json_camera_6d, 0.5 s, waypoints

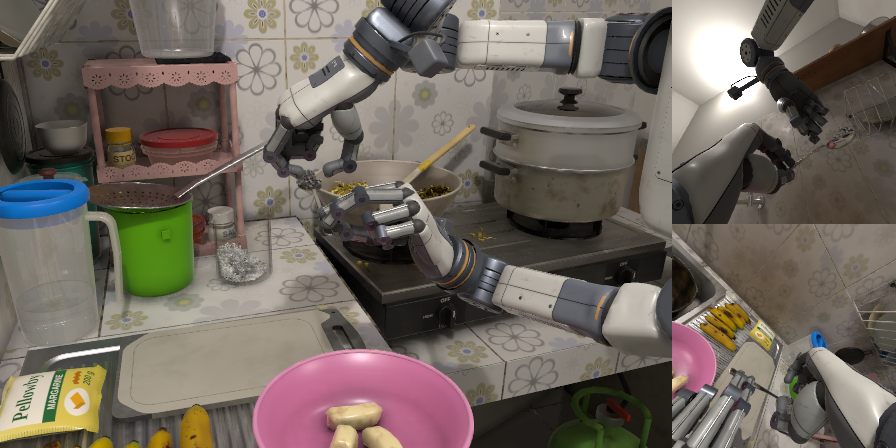R -26 -52 662, -5 82 58, -98 6 -17, 10, tips 17 29 106, 18 65 107, 6 44 74, -10 40 66, -21 39 60. L -4 -2 630, -98 10 -19, -3 82 58, 0, tips 15 -40 125, 23 -53 125, 6 -53 125, -10 -43 56, -22 -41 51. Camera 455, 0 -94 -35
{"right": {"position": [-0.026, -0.052, 0.662], "rotation": [0.179, 0.575, -0.798, -0.983, 0.064, -0.174], "gripper": 0.010, "thumb": [0.017, 0.029, 0.106], "index": [0.018, 0.065, 0.107], "middle": [0.006, 0.044, 0.074], "ring": [-0.010, 0.040, 0.066], "little": [-0.021, 0.039, 0.060]}, "left": {"position": [-0.004, -0.002, 0.630], "rotation": [-0.210, -0.569, 0.795, -0.031, 0.817, 0.576], "gripper": 0.000, "thumb": [0.015, -0.040, 0.125], "index": [0.023, -0.053, 0.125], "middle": [0.006, -0.053, 0.125], "ring": [-0.010, -0.043, 0.056], "little": [-0.022, -0.041, 0.051]}}

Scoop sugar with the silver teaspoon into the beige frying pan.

{"right": {"position": [-0.028, -0.034, 0.670], "rotation": [0.210, 0.533, -0.820, -0.977, 0.078, -0.199], "gripper": 0.010, "thumb": [0.018, 0.029, 0.106], "index": [0.018, 0.065, 0.107], "middle": [0.006, 0.043, 0.074], "ring": [-0.010, 0.040, 0.066], "little": [-0.021, 0.039, 0.060]}, "left": {"position": [-0.004, -0.002, 0.630], "rotation": [-0.210, -0.569, 0.795, -0.031, 0.817, 0.576], "gripper": 0.000, "thumb": [0.016, -0.051, 0.121], "index": [0.022, -0.049, 0.123], "middle": [0.005, -0.046, 0.121], "ring": [-0.011, -0.043, 0.056], "little": [-0.021, -0.041, 0.051]}}
